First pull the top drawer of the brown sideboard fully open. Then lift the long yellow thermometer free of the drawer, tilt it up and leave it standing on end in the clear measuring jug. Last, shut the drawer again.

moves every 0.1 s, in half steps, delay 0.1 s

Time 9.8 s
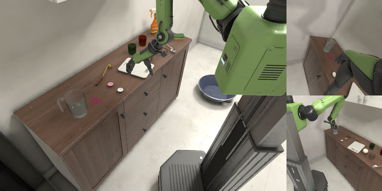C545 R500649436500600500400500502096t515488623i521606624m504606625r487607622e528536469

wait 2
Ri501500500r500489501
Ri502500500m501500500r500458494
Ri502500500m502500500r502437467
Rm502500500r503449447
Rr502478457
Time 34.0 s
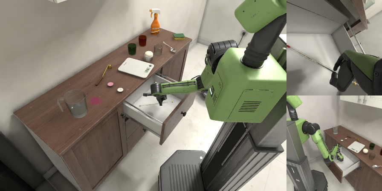C545 R539746471525595482524512596000t518535606i519555608m506545564r490543557e594681453

R495480504500488500500
R493466509502482499500
R490454513502474499500
R486440517502466499500
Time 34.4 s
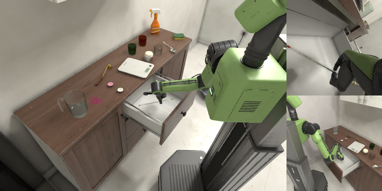C545 R538740473527595485514512598000t518535606i519555608m506545564r490543557e595680455

R482430519504460498500
R480422519507454497500
R478418520509450496500
R477416517511450495500
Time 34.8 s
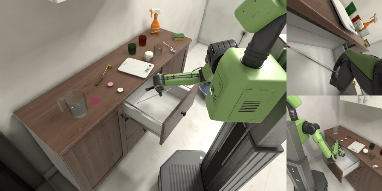C545 R534725477532595498482508598000t518535606i519555608m506545564r490543557e597675463

R475416513513450494500
R470418511514450496500
R464420507514452498500
R457422501514452498500
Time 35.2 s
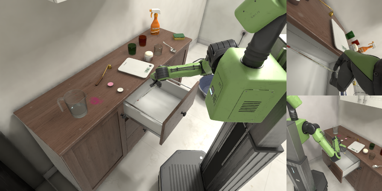C545 R528707481531593520447500585000t518535606i519555608m506545564r490543557e597666473

R453422496515452500500
R446424491514452503500
R440428487515452504500
R436428482516452506500
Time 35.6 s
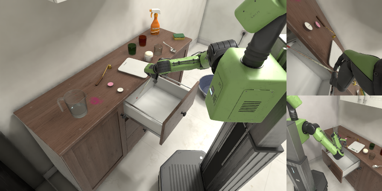C545 R517690480520590539421491560000t518535606i519555608m506545564r490543557e593660480

R431428477517452508500i500495497
R428428474517452510500t501505498i501494496m500500499
R425430473520454511500t500506498i501493496r500500499
R422428470521454513500t501507497i502492495
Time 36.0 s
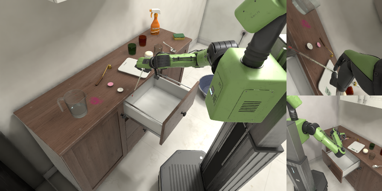C545 R501674476497584554406480527000t518535606i519555608m506545563r490543557e587659481

R420428467523456514500t501509496
R417428464526458515500i502491495
R414426463527460517500
R414428463527464517500
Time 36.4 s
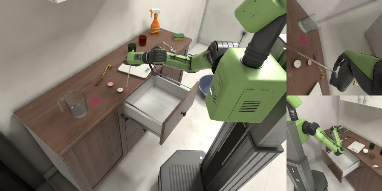C545 R482658469471572563405469491000t518536606i520555608m506545563r490543556e576664476

R415430460527468517500t500509495i500491494
R416432458526472515500
R416434456525476513500
R412438453524480509500
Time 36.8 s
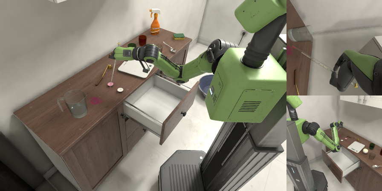C545 R463642461449555566414463464000t518535607i519555608m506545563r490543556e560672462

R411440449522480506500
R406446444525480502500
R404456439527480497500
R400468434528480490500
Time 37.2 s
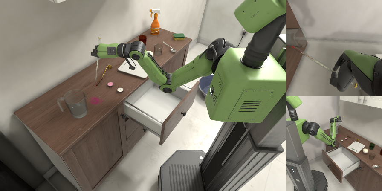C545 R443630450438541566422468446000t518535607i519555608m506545563r490543556e539672442

R396478431531478487500
R395488428532476484500
R397496427533476481500
R405500430531476482500
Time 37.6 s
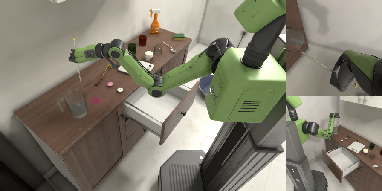C545 R420625435431533564430491429000t518535607i519555608m506545563r490543556e521662424

R417504438529478486500
R435506450523482488500
R453508461519486489500
R467506475512490493500
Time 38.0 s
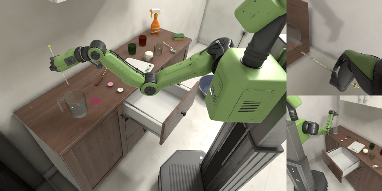C545 R403625423425529560441513420000t518535607i519555608m506545563r490543556e511649415

R479504481507494497500t500508496i502492495
R491502489504496498500t500505498i501495497
R498502496t499504498i500496497
Ri500496497
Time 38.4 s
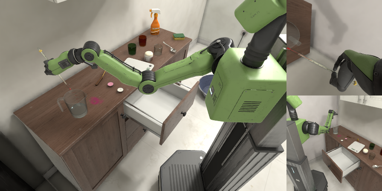C545 R399625420423527558445519419000t518535607i519555608m506545563r490543556e509644413

Rt500504498r500500501
Rm500500501
hold
hold
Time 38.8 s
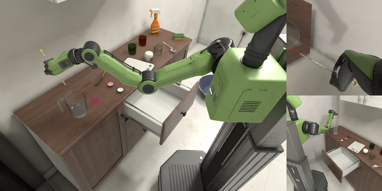C545 R399626420423527558445519419000t518535606i519555608m506545563r490543556e509644413

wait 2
R499514498498500494500
R497530499495502489500
R497548497493502483500
R497564497493502479500
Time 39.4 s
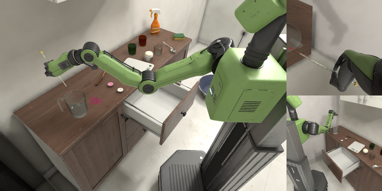C545 R399629419425531558445519419000t518535606i519555608m506545564r490543557e508644413

R497574497493502479500
R495576498495502478500
R495578498496502480500
R496578500495502483500
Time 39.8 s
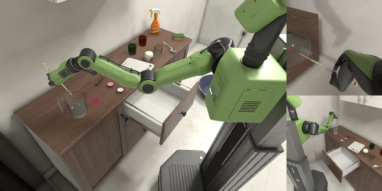C545 R399645419432545558447524419000t518535606i519555608m506545564r490543557e508643413

R497578499496502485500
R498570501498502486500
R500556500500502489500
R499540498499500494500
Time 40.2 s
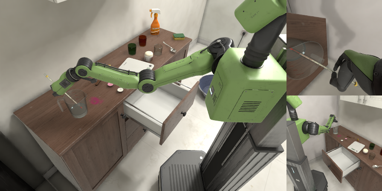C545 R398662419439554558449529419000t518535606i519555608m506545564r490543557e508643413

R501526497498500496500
R501516497498500496500
R502510499
hold
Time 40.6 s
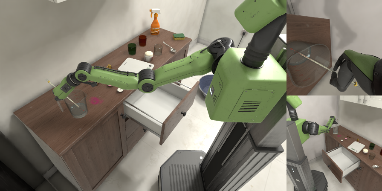C545 R398668419442557558449530419000t518535606i519555608m506545564r490543557e508642413

hold
R500500500500500500500t500502499i500498498
Rt499500500i500499500
R500498500t500498500i500501500
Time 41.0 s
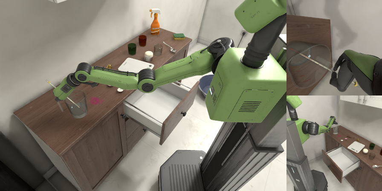C545 R398669419442557558449530419000t518535606i519555608m506545564r490543557e508642413

Rt500497500i500503500
Rt501496500i500504500
Rt500492500i499510500m500499503r500499503
Rt499490501i498512500m500500506r500499505
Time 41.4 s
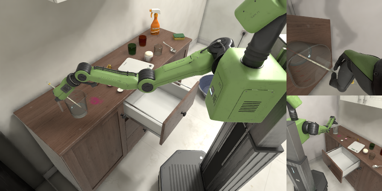C545 R398669419442557558449530419004t518533606i519558608m506545564r490543557e508642413

Rm500500506r500499505
Rt499497500i499505500m500500506r500499505
Rm500499505r500499504
Rt500500499r500499503
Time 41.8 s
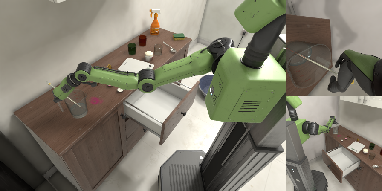C545 R398669419442557558449530419019t517523607i517570608m506544571r490541562e508642413

Rr500499502
hold
Rr500500501
hold
R502494495
R506480489498498501500
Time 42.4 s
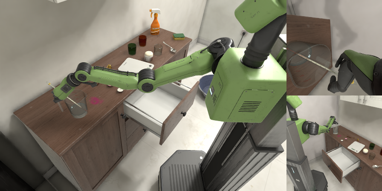C545 R398669419442557558449530419018t517524606i517570608m506543574r490540566e508642413

R510466483
R512458477497498499500
R514462481
R518476490496500500500
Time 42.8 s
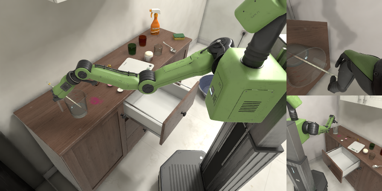C545 R400662416441558556450529418018t517524606i517570608m506543574r490540566e508643412

R529496501494504501500
R541510509492508501500
R555518516489512505500
R567520519487514510500
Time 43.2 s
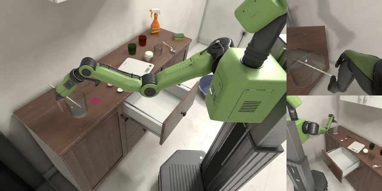C545 R406660415442560555448525418018t517524606i517570608m506543574r490540566e511649411

R578520519483516516500
R584518518481518521500
R592520517479518527500t501505500i501495500
R600524516476520530500
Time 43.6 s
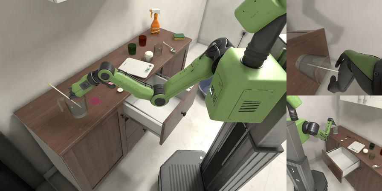C545 R422665419442560555437509423018t517523606i517570608m506543574r490540566e526667412

R609530516473518533500t500504500i500495500
R617536515472518536500t500502500i500495500
R619540514474514535500i501495500
R617542513475510533500t500502500i501495500
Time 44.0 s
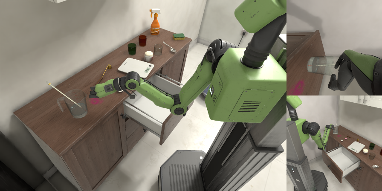C545 R446671421435556551429478433010t518528606i518564608m506543574r490540566e555685414

R614542512479506531500t500503500i501495500
R611540511481502528500t500504500i500495500
R608536508484498524500t500504500
R607536502485494520500t500504500
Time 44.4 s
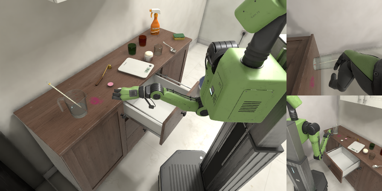C545 R470679423425548546434452443004t518531606i519558608m506543574r490540566e590690418

R608534497486490517500t500503500
R608532493487486516500t500503500
R612528491489484516500t500499499i500499499
R613526489491482515500t501502498i501496498m500500499r500500499
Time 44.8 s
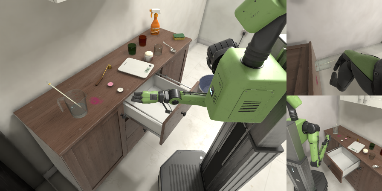C545 R493686423416542535446437445000t518536606i519556608m506543574r490540566e619682427

R611524489492482512500t500500499i500499499m500500501r500500499
R610522492494484511500t500504499i500496499m500500499r500500498
R611520494494486511500t500507497i501495497m500500497r500500497
R613518495495490513500t500501501i500502501m500500501r500500501
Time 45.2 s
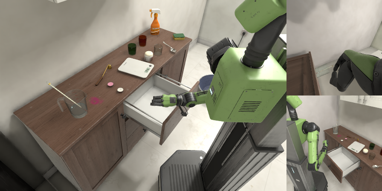C545 R518691420409536521459429443000t518537605i519554607m507543574r490540565e639667435

R613518499495492513500i499504502
R611520505497494514500m500500502
R608528514501494513500
R608542523507494510500
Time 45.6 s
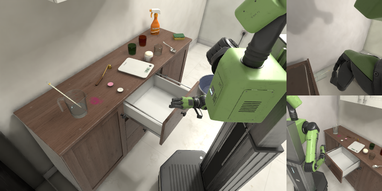C545 R542694420405528513470423443000t518538606i519556608m507543574r490540566e651654437

R600556535514494503500
R587572550522494495500
R569584560527494486500
R551592567533496479500
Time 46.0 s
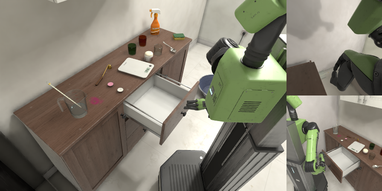C545 R564705427404524510475428435000t518538606i519556608m507543574r490540566e653648442

R537590567534498477500
R525580559529500477500
R516564548523502482500
R511548535516504487500
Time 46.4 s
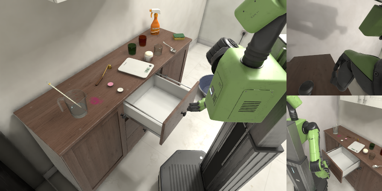C545 R573724441408536514468449420000t518538606i519556608m507543574r490540566e648650450

R505532522511504491500
R501516508
hold
hold
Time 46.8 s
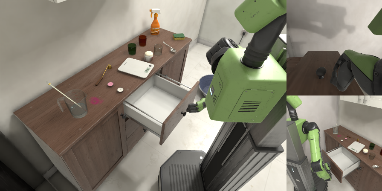C545 R575731447411541519463458417000t518538606i519556608m507543574r490540566e646652451

hold
hold
R493498505497498497500
R483498512496494495500
